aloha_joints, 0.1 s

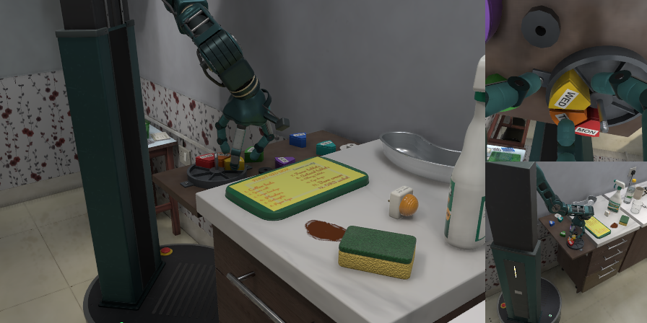R joints 58 21 54 34 -88 91, 298 -264 7, -22 16 -96, -85 -52 11, 54, tips 0 -35 152, 31 18 153, -30 17 152. Torso joints 811. Base. Camera 510 -1242 391, -19 91 -37, 98 19 -4
[1.014, 0.359, 0.950, 0.590, -1.543, 1.594, 0.36, 0.000, -0.035, 0.152, 0.031, 0.018, 0.153, -0.030, 0.017, 0.152, 0.811, 0.000, 0.000, 0.000]

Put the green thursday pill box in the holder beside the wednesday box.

[1.008, 0.327, 1.036, 0.593, -1.582, 1.617, 0.37, 0.000, -0.036, 0.152, 0.030, 0.018, 0.153, -0.030, 0.017, 0.152, 0.811, 0.000, 0.000, 0.000]
